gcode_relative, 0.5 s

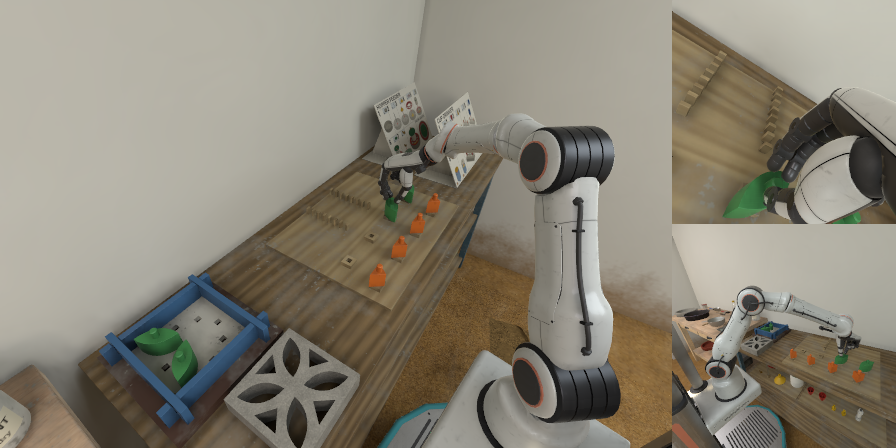R 645 -386 108, 7 -1 -100, 100 -3 7, 16, tips 22 48 177, 34 86 178, 9 84 178, -14 57 93, -31 56 84. Base. Camera 165 440 736, 52 -58 -63, -74 -67 1

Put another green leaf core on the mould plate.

G91 G1 X-0.9 Y-0.2 Z-6.5 A0.0 B0.0 C0.0 S0.0
M100 (thumb) 0.2 1.6 -0.2
M100 (index) 0.1 -7.5 0.1
M100 (middle) 0.1 -3.0 0.0
